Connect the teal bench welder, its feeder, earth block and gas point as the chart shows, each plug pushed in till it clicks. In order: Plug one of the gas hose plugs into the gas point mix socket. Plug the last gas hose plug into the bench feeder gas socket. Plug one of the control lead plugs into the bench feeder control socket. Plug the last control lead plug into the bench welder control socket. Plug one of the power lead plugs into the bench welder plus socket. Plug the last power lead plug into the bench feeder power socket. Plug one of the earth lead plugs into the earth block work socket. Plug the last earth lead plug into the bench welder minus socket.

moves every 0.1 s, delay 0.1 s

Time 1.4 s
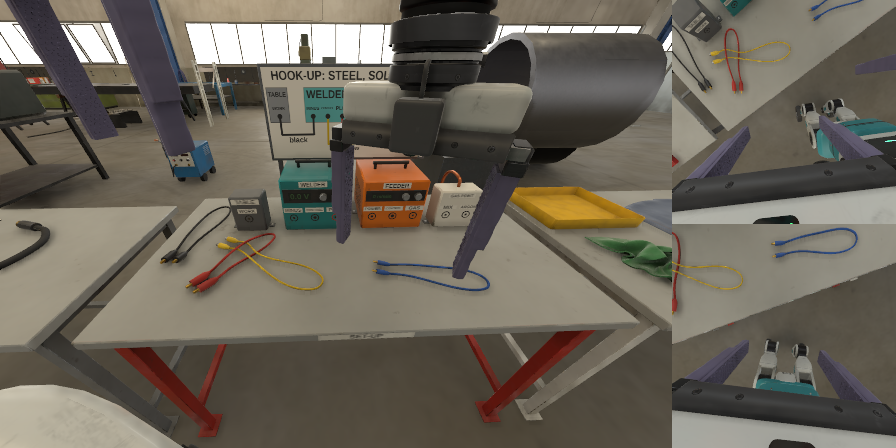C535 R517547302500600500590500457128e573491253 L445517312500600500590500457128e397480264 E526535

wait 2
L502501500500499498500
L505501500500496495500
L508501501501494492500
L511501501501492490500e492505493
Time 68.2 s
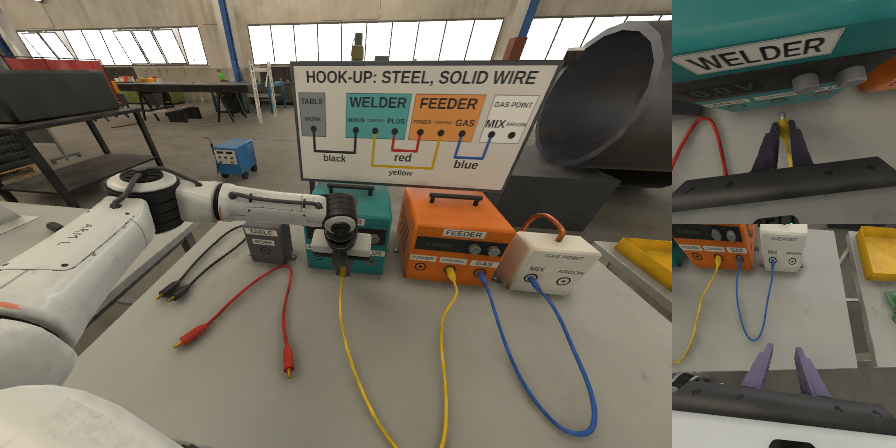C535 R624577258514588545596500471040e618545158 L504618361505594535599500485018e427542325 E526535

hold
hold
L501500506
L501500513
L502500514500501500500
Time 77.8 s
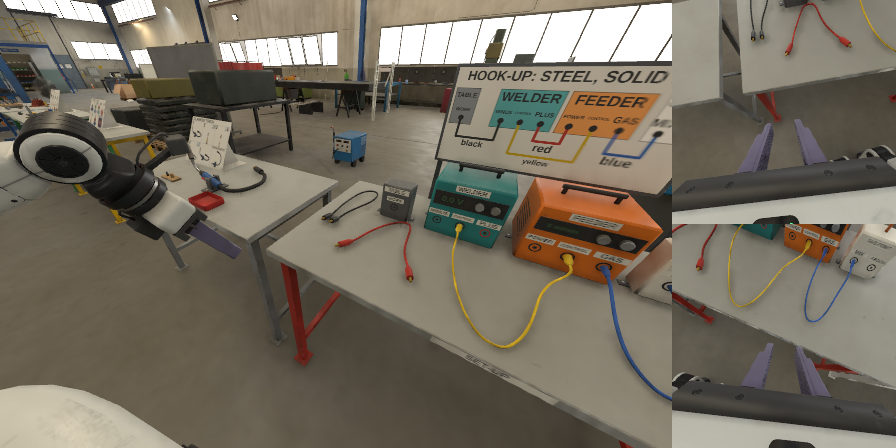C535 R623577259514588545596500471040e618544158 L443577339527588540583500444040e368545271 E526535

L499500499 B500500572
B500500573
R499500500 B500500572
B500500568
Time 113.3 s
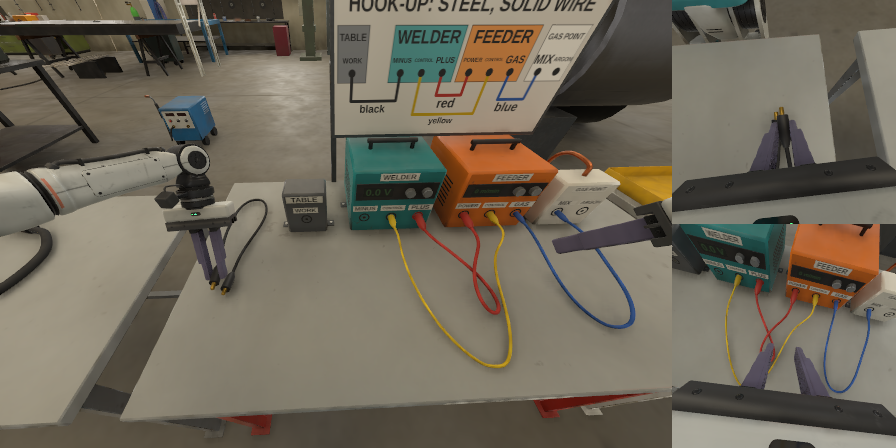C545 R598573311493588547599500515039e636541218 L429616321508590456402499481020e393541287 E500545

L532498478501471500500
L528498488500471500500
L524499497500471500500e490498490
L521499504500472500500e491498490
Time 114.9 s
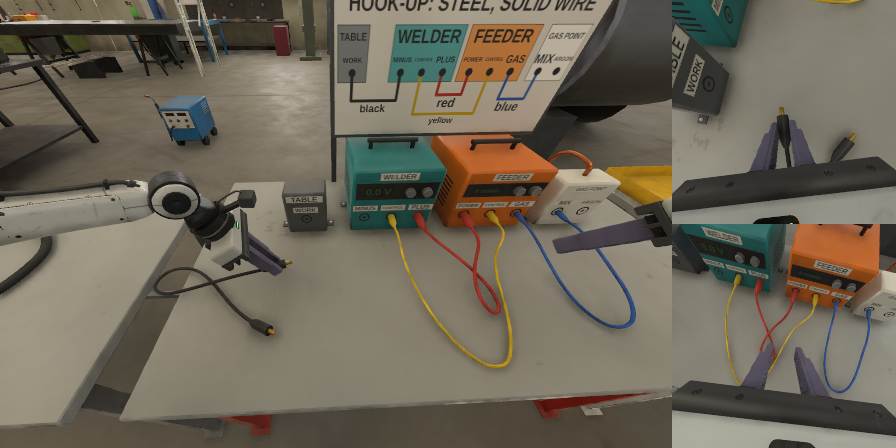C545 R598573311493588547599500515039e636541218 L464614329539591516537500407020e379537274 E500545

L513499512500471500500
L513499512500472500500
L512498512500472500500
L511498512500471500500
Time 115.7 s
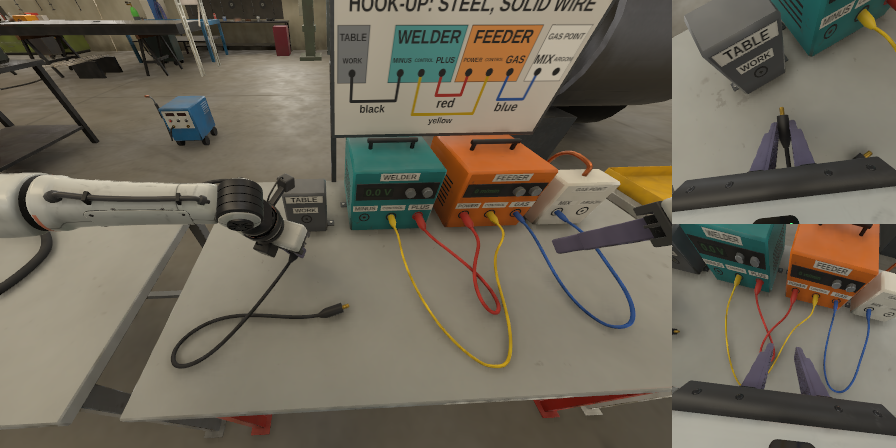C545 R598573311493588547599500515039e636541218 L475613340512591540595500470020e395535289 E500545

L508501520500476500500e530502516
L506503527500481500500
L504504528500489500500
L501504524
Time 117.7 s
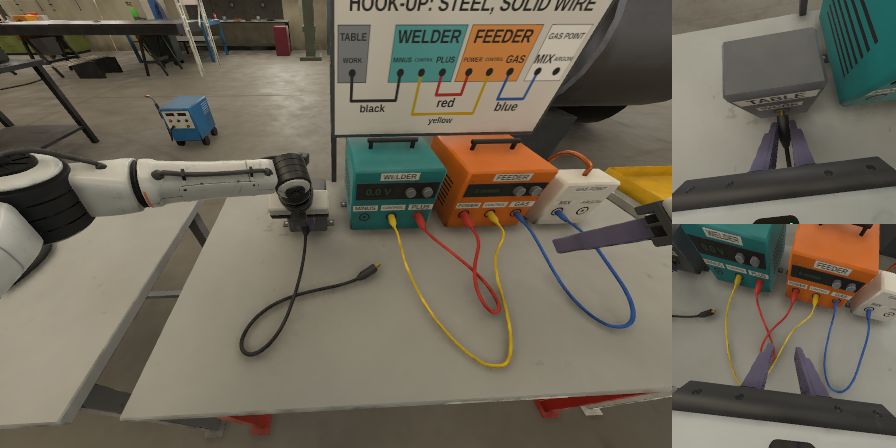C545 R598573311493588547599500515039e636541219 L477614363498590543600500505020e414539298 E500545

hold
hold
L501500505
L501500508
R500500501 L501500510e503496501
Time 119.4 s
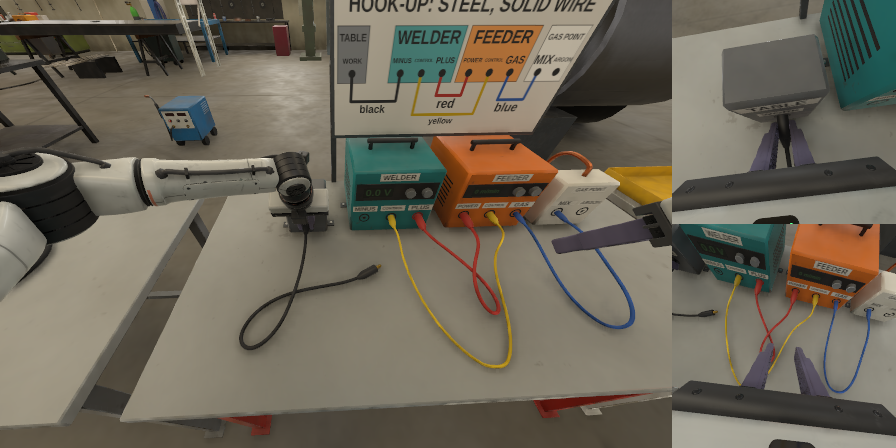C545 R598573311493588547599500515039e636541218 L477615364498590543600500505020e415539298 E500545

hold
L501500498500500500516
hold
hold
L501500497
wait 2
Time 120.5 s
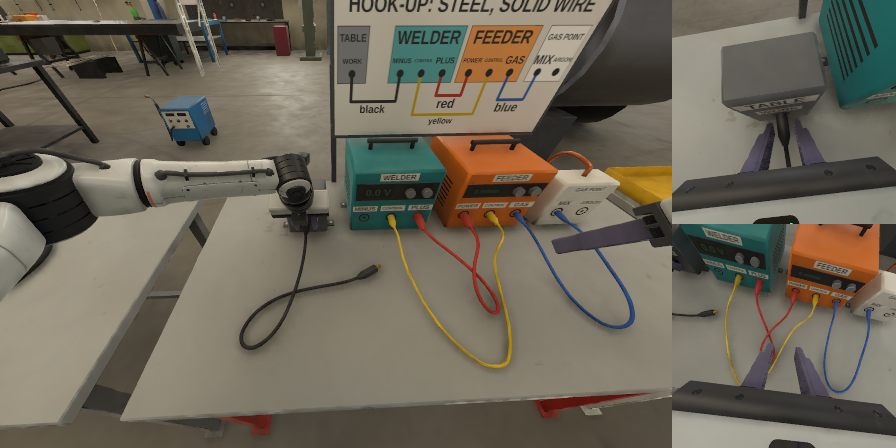C545 R598573312493588547599500515039e636541218 L478615364498590543600500505036e415539298 E500545

L507478485499505500500
L519481480497513500500
L530490478495519501500e505490501
L538500478495524501500
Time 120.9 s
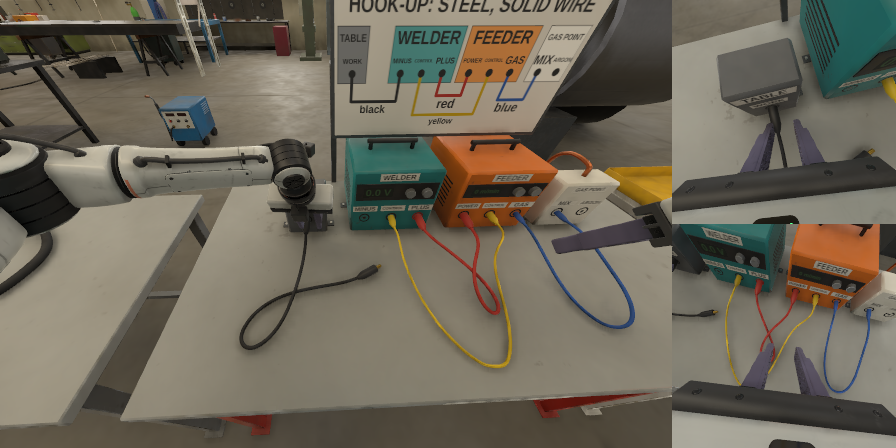C545 R598573312493588547599500515039e636541218 L483606356504591541600500491036e413535298 E500545

L542506479495528501500
L542508479494528502500
L541508479494528503500
L541507479495528503500
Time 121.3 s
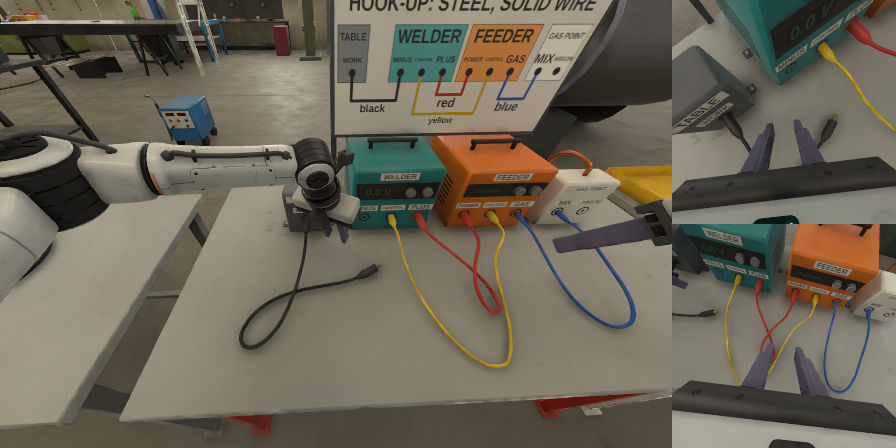C545 R598573312493588547599500515039e636541219 L502608347515595529587501451036e421535300 E500545

L539507479496528503500
L538507480496528503500e531505503
L533506483497524503500e531502502
L525505487498518503500
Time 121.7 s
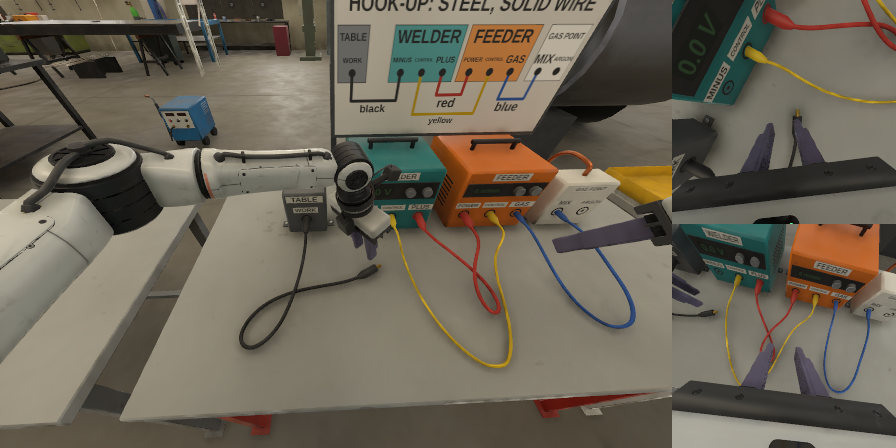C545 R598573312493588547599499515039e636541219 L519611338520597514559500419036e434538302 E500545

L515503492499511501500
L505501497500504500500
hold
L500500500
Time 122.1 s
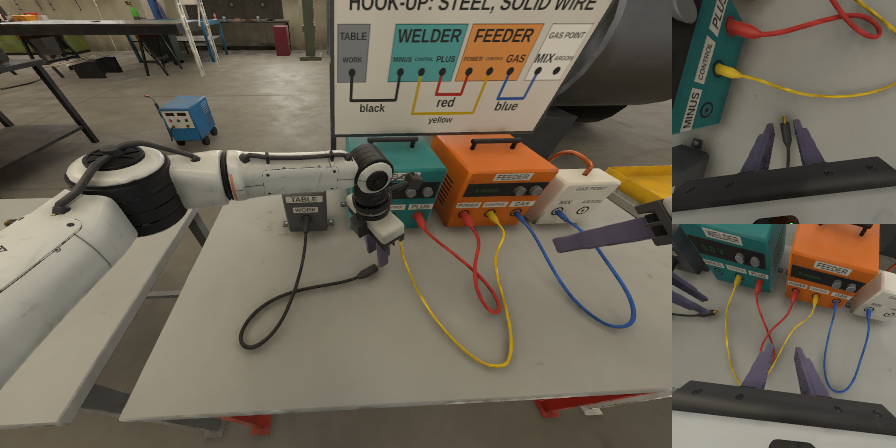C545 R598573312493588547599500515039e636541219 L525612335519598510547500412036e442538302 E500545

hold
L499502500501500498500
L497505499503500494500
L495509498506500490500
L494513497508500486500
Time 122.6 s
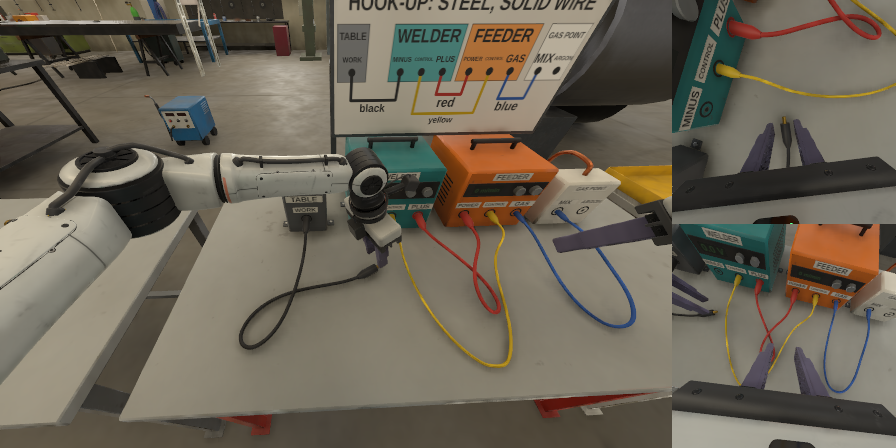C545 R598573312493588547599500515039e636541219 L524613335523596513547500412036e437539302 E500545

L494515496507500485500
L494517496506501487500
L496518497504501492500
L499519498502500496500
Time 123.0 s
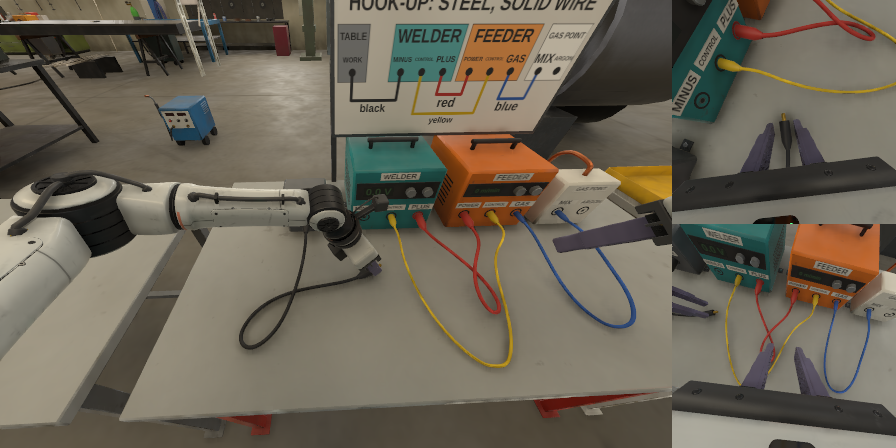C545 R598573312493588547599500515039e636541219 L521620333542588523547500412036e421547299 E500545

L500515499
hold
hold
L500500500500500500464
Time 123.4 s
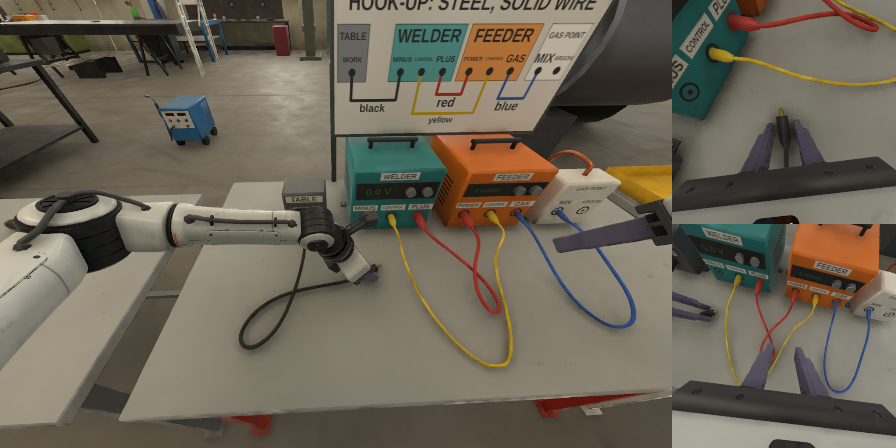C545 R598573312493588547599500515039e636541219 L521626332546586524547500412036e419551298 E500545

hold
hold
hold
hold
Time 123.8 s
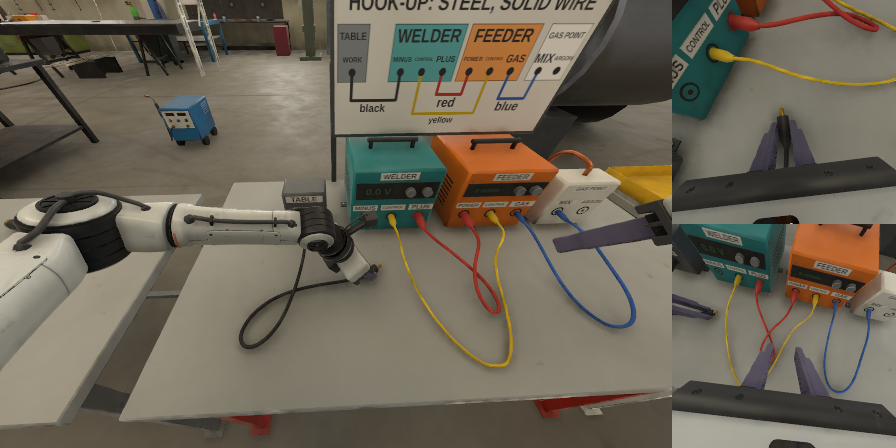C545 R598573312493588547599500515039e636541219 L521626332546586524547500412021e419551298 E500545

hold
L500487500499500502500e503486503
L500473500498500503500
L499463500498499504500
L499461501497496503500
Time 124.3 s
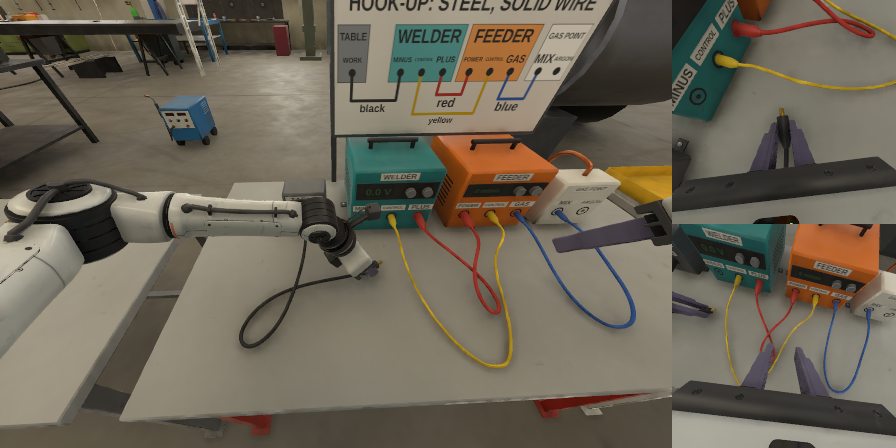C545 R598573312493588547599500515039e636541219 L521620333544587523547500412021e420547299 E500545

L499471505494487501500
L500485509492478498500
L501494511493474496500
L501497511494473495500e509497502
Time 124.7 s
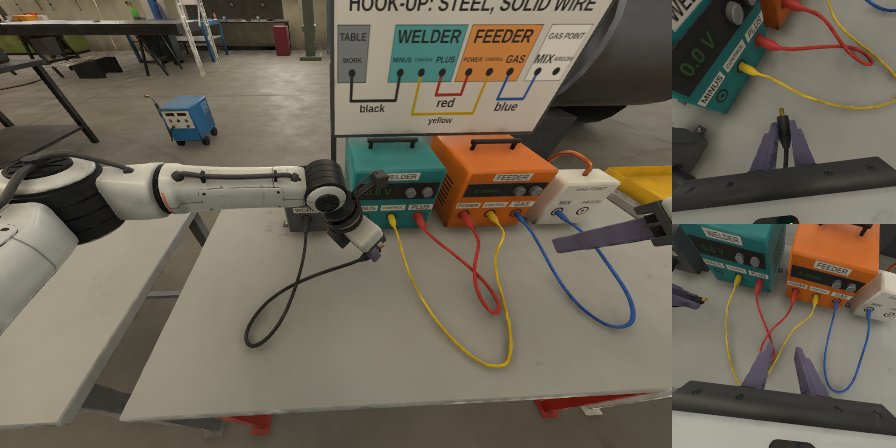C545 R598573312493588547599500515039e636541219 L521608334538589524563493423021e422540300 E500545

L501498511494473494500
L501499511495473494500
L501500511495473493500
L501499512496474492500
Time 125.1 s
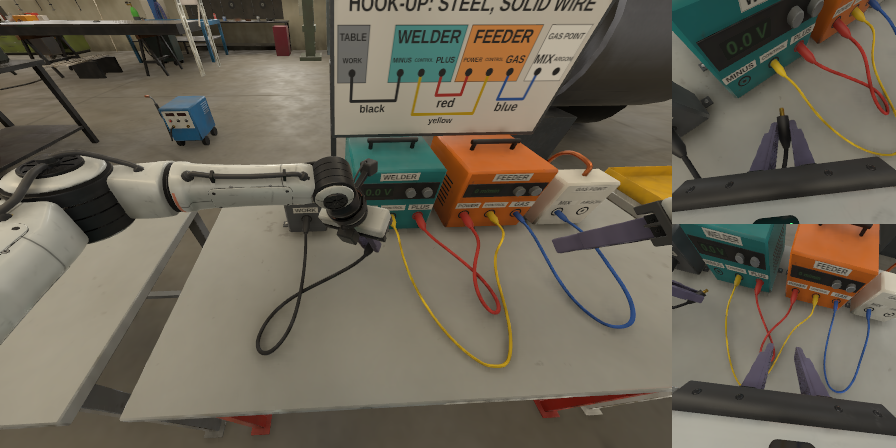C545 R598573312493588547599500515039e636541219 L521607339534589531588481456021e425541301 E500545

L501500512498474492500
L501502514499475493500e509505501
L500509522499482494500e509505501
L499516527499489496500e508510500
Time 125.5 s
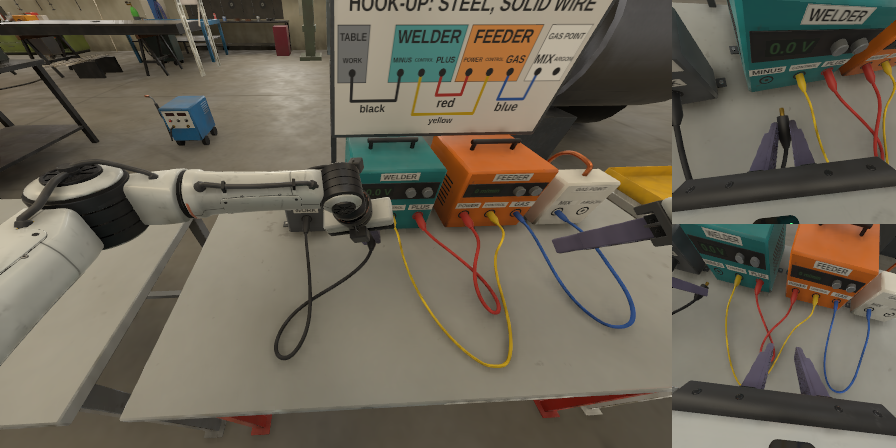C545 R598573311493588547599500515039e636541218 L522607344531586539595470490021e428543301 E500545

L498516525
L499513519
L500507510501499500500
L500502503
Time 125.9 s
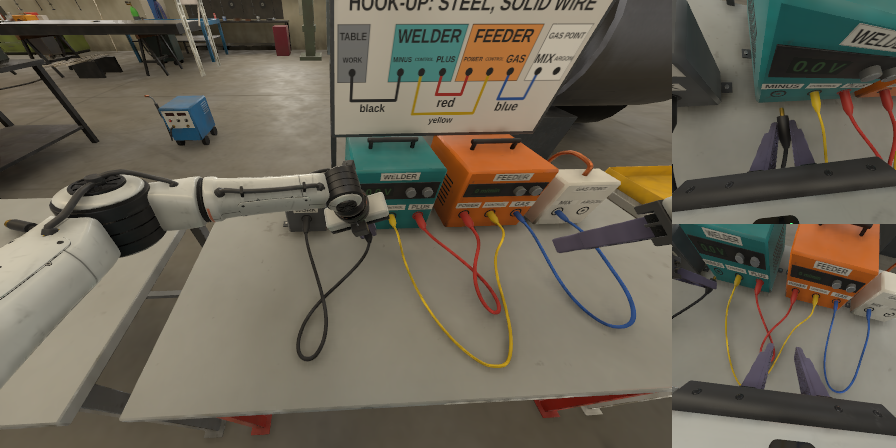C545 R598573311493588547599500515039e636541218 L521613355529586543594466504021e431547301 E500545

L500499500500500500500
hold
hold
hold
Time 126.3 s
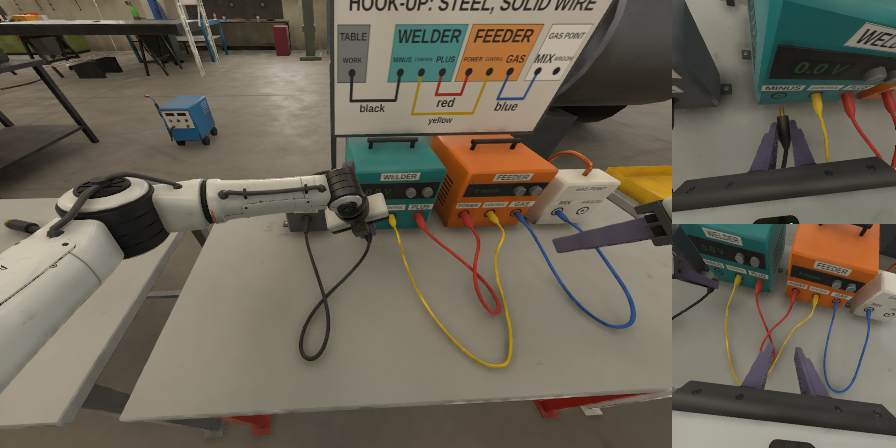C545 R598573312493588547599500515039e636541219 L521614357529585543594466504021e432548301 E500545

L499500507
L498500513
L499500513
L500500510
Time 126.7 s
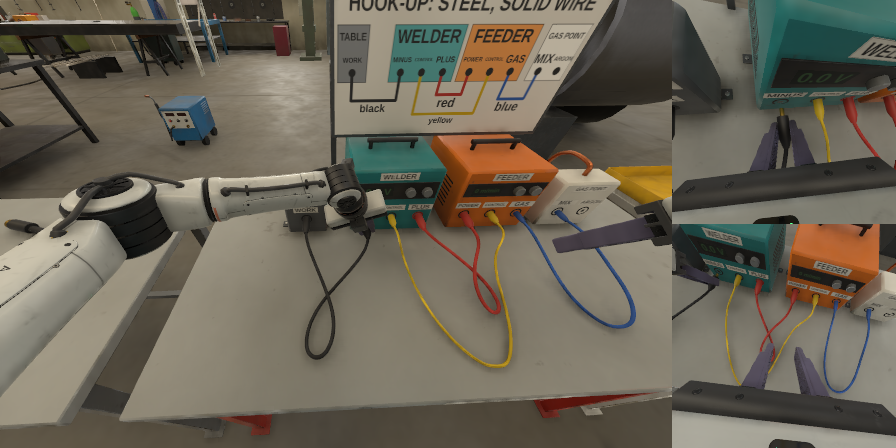C545 R598573312493588547599500515039e636541219 L521614361529585543594466504021e432548301 E500545

L500500508
L500499507
L500499506
L500500506
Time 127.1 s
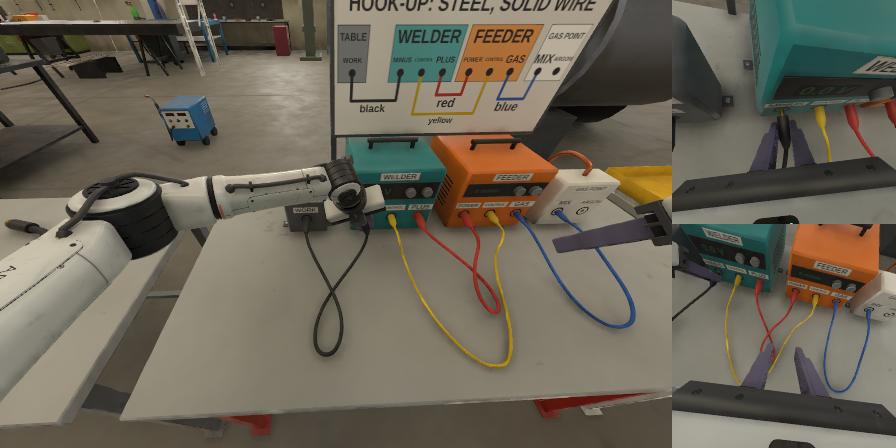C545 R598573312493588547599500515039e636541219 L520614364529585543594466504021e434548301 E500545

L500501505
hold
hold
hold
L500500505
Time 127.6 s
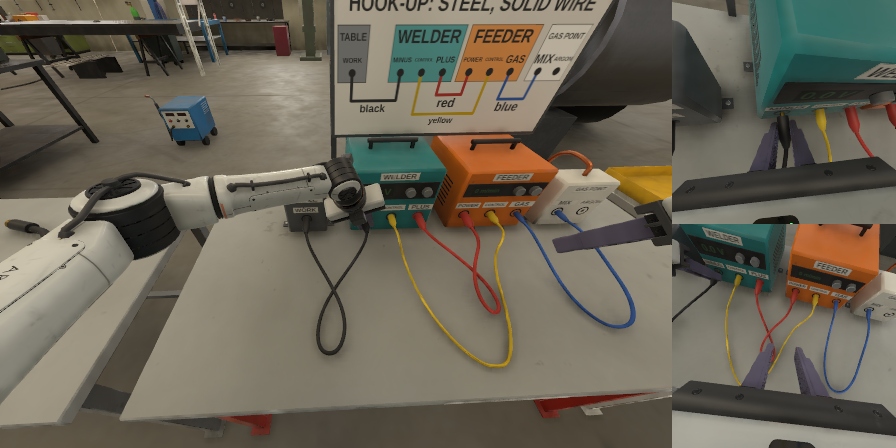C545 R598573312493588547599500515039e636541219 L520614365529585543594466504021e435548301 E500545

L500500508
L500501510
L500501512
L500501514
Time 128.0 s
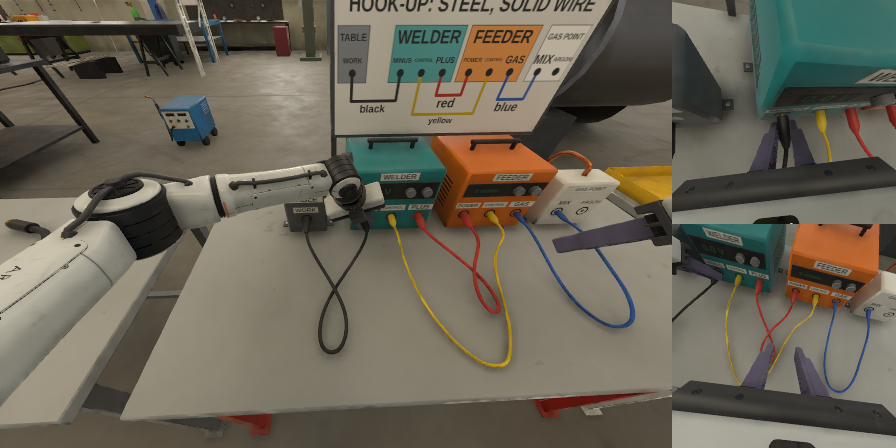C545 R598573312493588547599499515039e636541219 L520614366529586542594466504021e436549302 E500545

L500501514
L500501514
hold
hold
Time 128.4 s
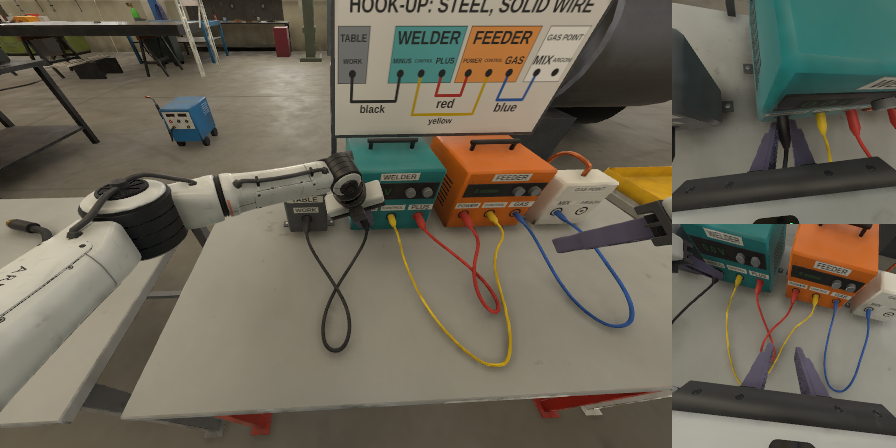C544 R598573312493588547599499515039e637541219 L521614368529586541594466505021e437549302 E500545

L499500509
L500500505e496497500
L500500501
L500500498
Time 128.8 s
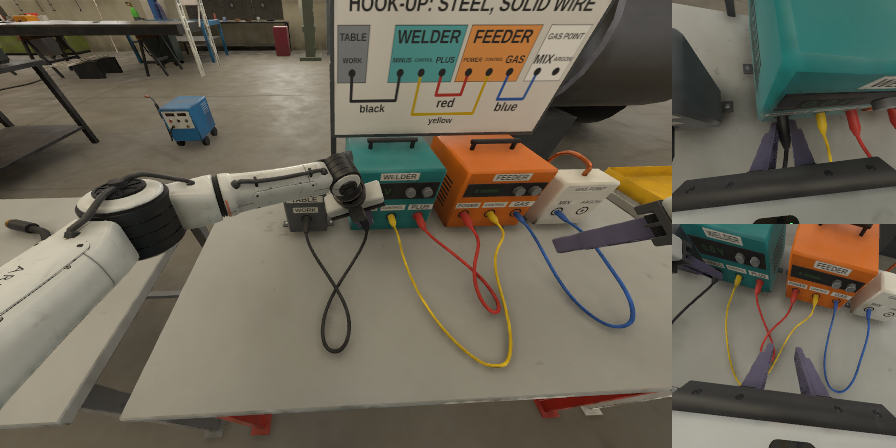C545 R598573312493588547599500515039e636541219 L520614367529586542594466504021e436548301 E500545

L500500497
hold
hold
L500500497500500500515
hold
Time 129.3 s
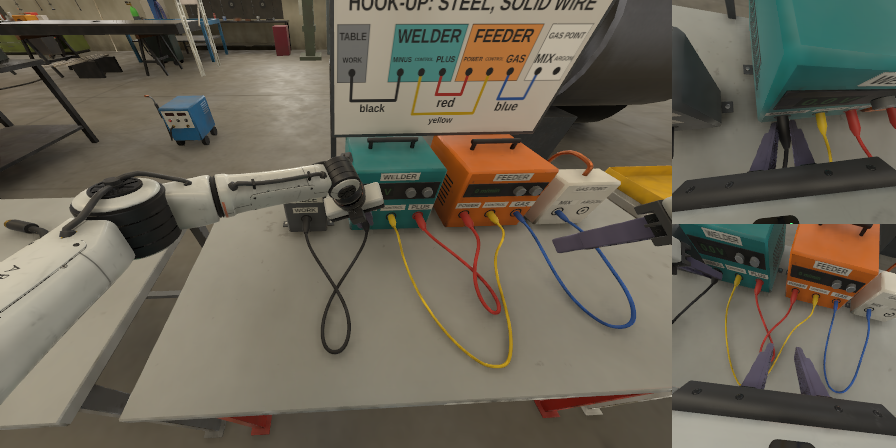C545 R598573311493588547599500515039e636541218 L520614367529585544594466504021e435548301 E500545

hold
hold
L500500497
hold
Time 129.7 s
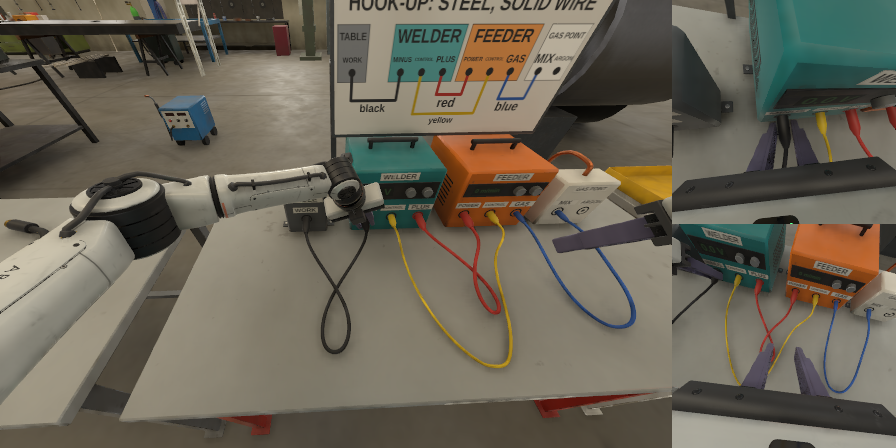C545 R598573312493588547599500515039e636541218 L521614366530585544594465504036e435548301 E500545

L500494497
L501483492
L496475486500500501500
L485473481500501502500
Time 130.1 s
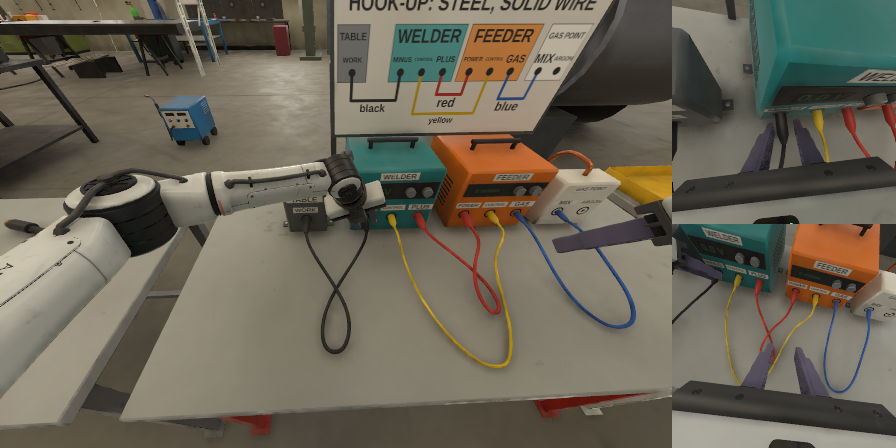C545 R598573312493588547599500515039e636541218 L521611364529585544594465504036e434546301 E500545

L471476479500501503500e468483497
L458483479499502503500e458484493
L452488479499502504500e454486489
L450489479500502505500
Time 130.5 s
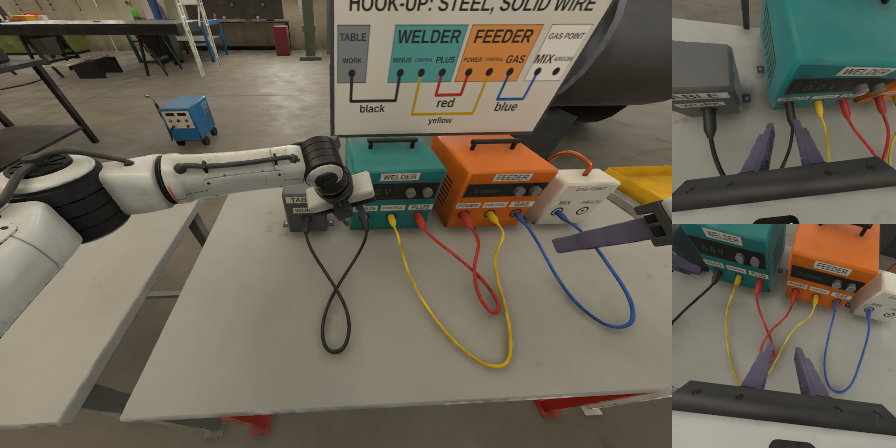C545 R598573312493588547599500515039e636541218 L512601357527586544595468502036e420540300 E500545

L450489479500503505500
L450488480500503505500
L450489480500502505503
L450489480500502504500e461491473
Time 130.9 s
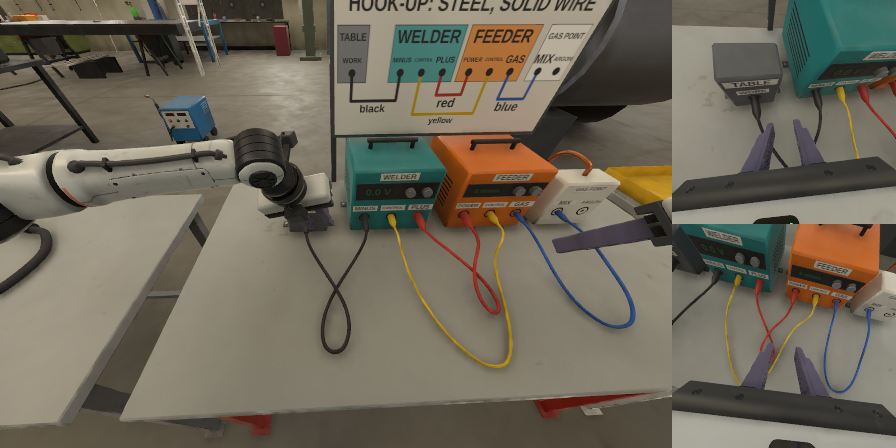C545 R598573312493588547599500515039e636541218 L487595346523587544597475498036e400535292 E500545

L450488480500502504500e461491469
L450488480500502505500e464493467
L450489480500502505500e467494464
L450489480500502505500
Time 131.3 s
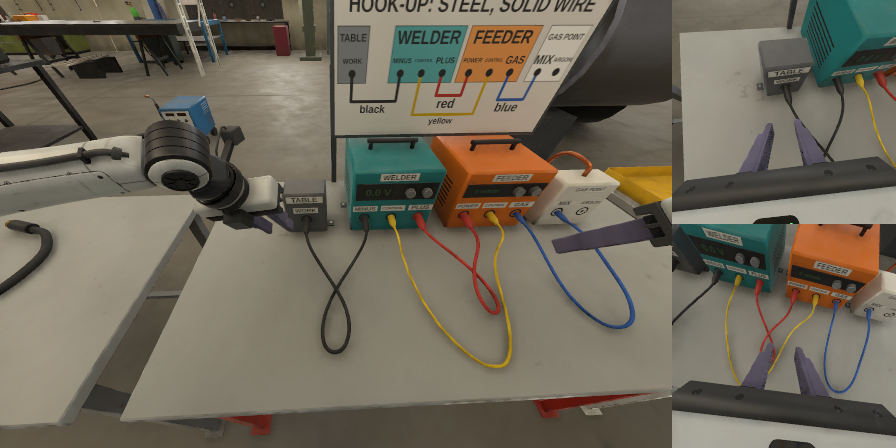C545 R598573312493588547599500515039e636541218 L467590339520587544598480495039e383532278 E500545

L450488479500502504500
L450488480500502504500
L450488480500502505500
L450488480501502505500
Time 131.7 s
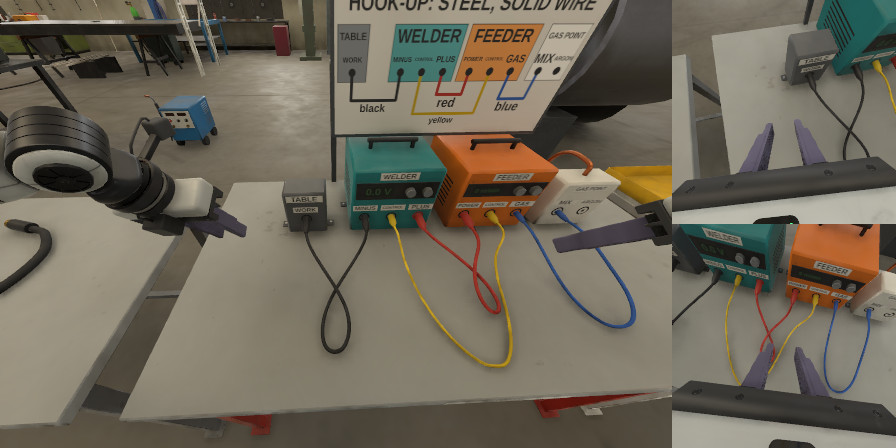C545 R598573312493588547599500515039e636541219 L443584328515588545599487492039e369532258 E500545

L450488480501502504500
L450488480500502504500
L451488480500502505500
L452488481501502504500
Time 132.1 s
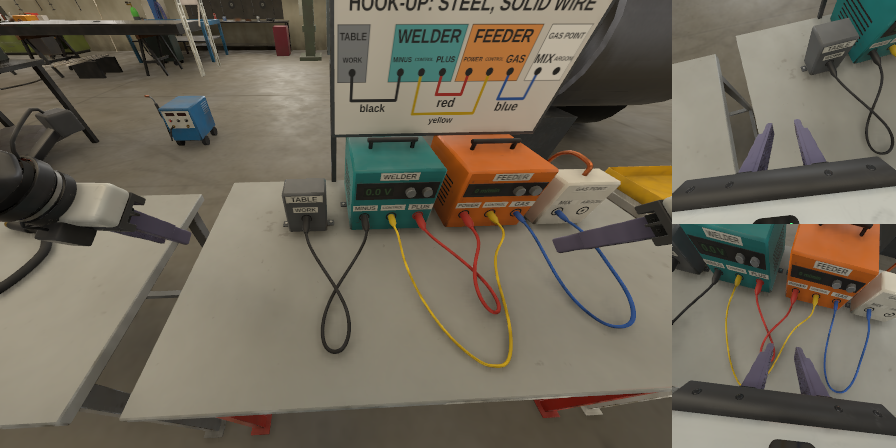C545 R598573312493588547599500515039e636541219 L420578319511588546599494488039e362534235 E500545

L457489483501501504500
L465492487501501503500
L478495492
L491498497500500501500
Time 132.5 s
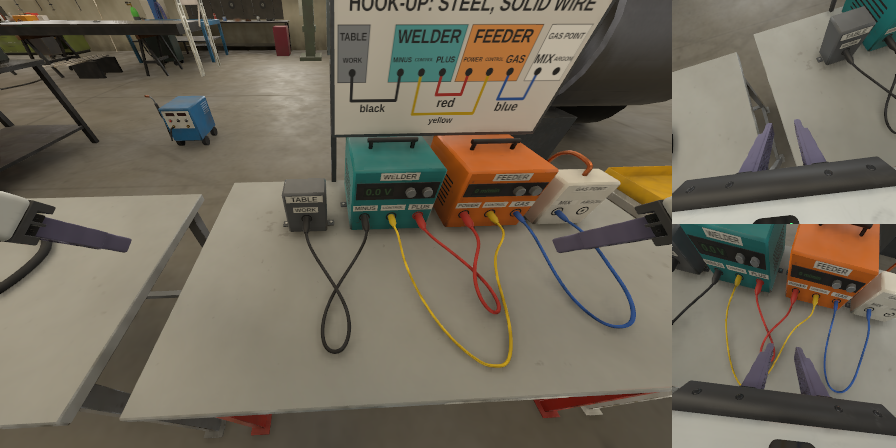C545 R598573312493588547599500515039e636541219 L402573312508588548599499485039e361538218 E500545

hold
L500500500
hold
hold
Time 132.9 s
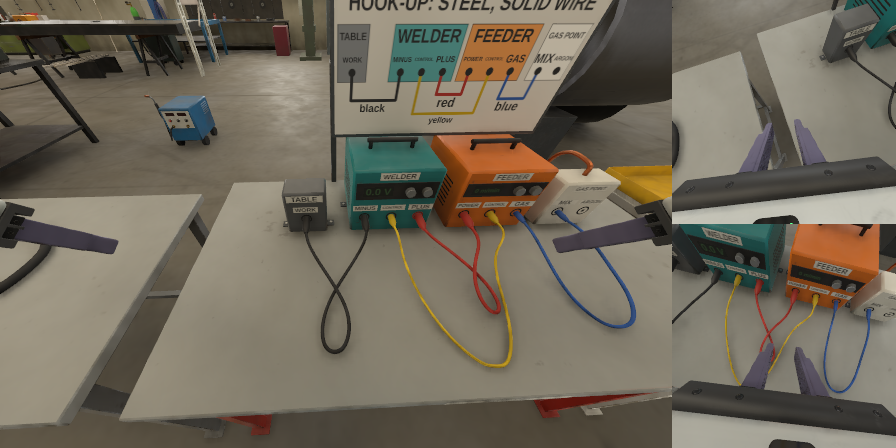C545 R598573312493588547599500515039e636541219 L399573311507588548599500485039e361538216 E500545

hold
hold
hold
hold
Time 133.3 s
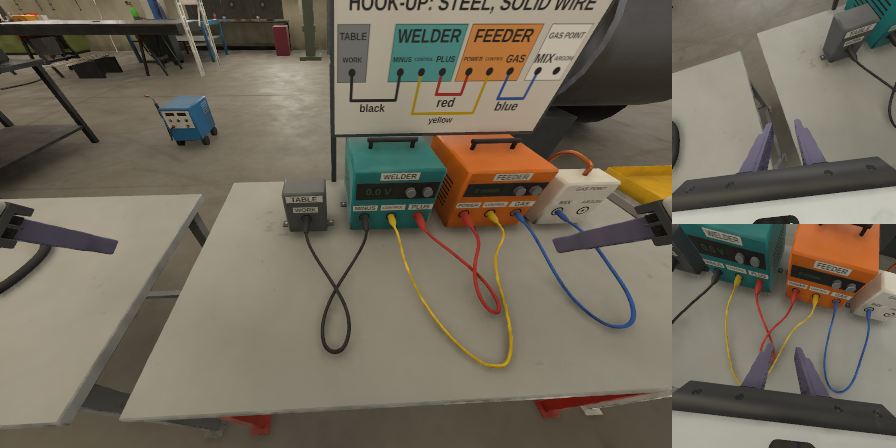C545 R598573312493588547599500515039e636541219 L399573311507588548599500485039e361538216 E500545

hold
hold
hold
hold
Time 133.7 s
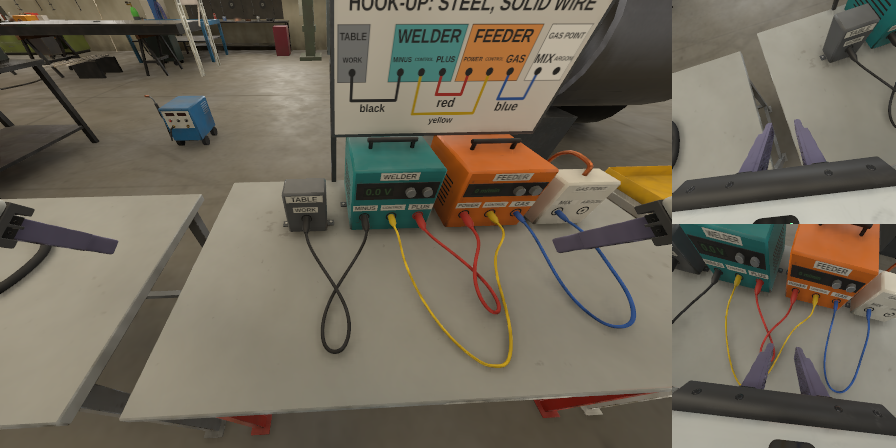C545 R598573312493588547599500515039e636541219 L399573311507588548599500485039e361538216 E500545

done
